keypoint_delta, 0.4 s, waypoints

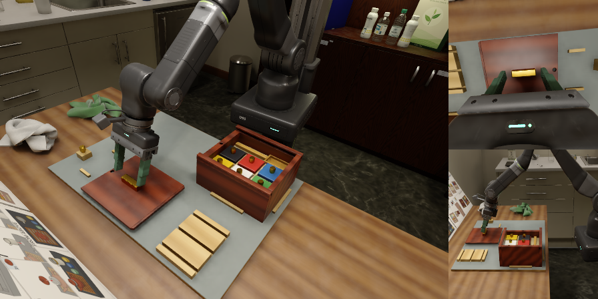R -197 470 488, -18 95 -25, -81 0 59, 74. Base. Camera 539, 5 61 79, 100 -8 0

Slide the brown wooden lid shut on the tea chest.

R499525500503499499502500498 B500500500
